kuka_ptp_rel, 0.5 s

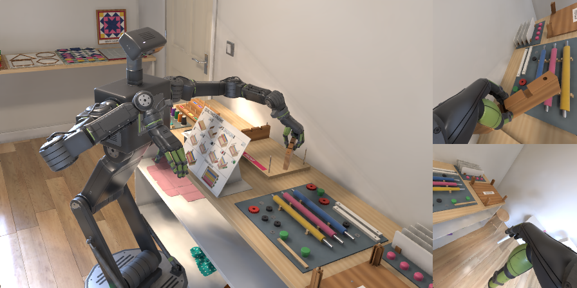R joints 96 69 -63 129 -101 98 -120, 403 -269 1170, 0 0 -100, 100 -8 0, 96, tips 15 -12 123, 21 106 124, 4 106 125, -13 107 122, -28 104 102. L joints 76 63 -70 92 59 -71 46, 571 394 1031, -1 -1 -100, -96 -28 1, 16, tips 15 -30 125, 24 -60 126, 6 -61 125, -10 -43 56, -22 -42 51. Torso joints 462. Base. Camera 1131 -1258 1857, -44 78 -44, 85 52 6

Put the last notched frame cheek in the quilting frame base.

R: PTP_REL {A1 -0.03, A2 0.01, A3 -0.01, A4 -0.06, A5 -0.02, A6 -0.04, A7 -0.06}
L: PTP_REL {A1 -4.66, A2 7.71, A3 3.23, A4 -10.46, A5 22.15, A6 12.49, A7 -40.67}
L: GRIP(0.9)
L: SET_thumb({thumb_x 1.1, thumb_y -0.2, thumb_z 0.0})
L: SET_middle({middle_x 0.6, middle_y 1.4, middle_z -0.6})
